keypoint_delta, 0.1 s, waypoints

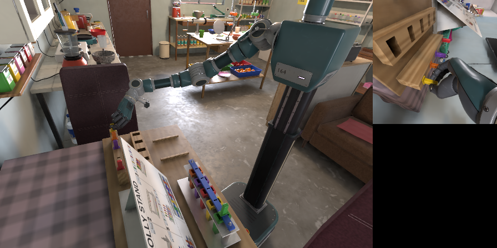R -314 558 744, -73 60 -33, 41 0 -91, 8, tips 15 35 124, 22 59 124, 4 59 123, -10 40 66, -21 39 59. Camera 673, 3 58 82, 100 -6 0

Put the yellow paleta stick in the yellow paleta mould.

R500463501504500491497500506t500507498i500497499m500498499r500500501l500499500
